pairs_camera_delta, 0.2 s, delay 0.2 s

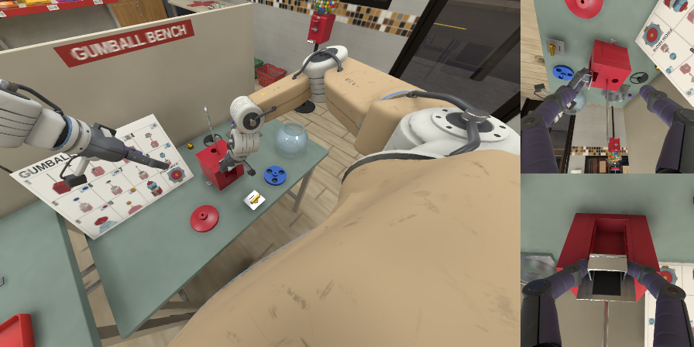R -114 -34 681, -31 23 92, -74 55 -38, 37, tips 0 -27 145, 0 27 146. L -279 -36 439, 22 16 96, -90 -35 26, 76, tips 0 47 146, 0 -45 147. Base. Head -44 53. Camera 665, 0 -60 -80

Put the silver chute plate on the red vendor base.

R: position x=+0 y=+20 z=+27 rotation rx=+0.0 ry=-0.1 rz=+0.1 grip=-15 thumb thumb_x=+0 thumb_y=+24 thumb_z=-9 index index_x=+0 index_y=-36 index_z=-16 | L: position x=+0 y=+0 z=+0 grip=+1 thumb thumb_x=+0 thumb_y=+0 thumb_z=+0 index index_x=+0 index_y=+0 index_z=+0 | base forward=+0 left=+0 turn_left=+0.0
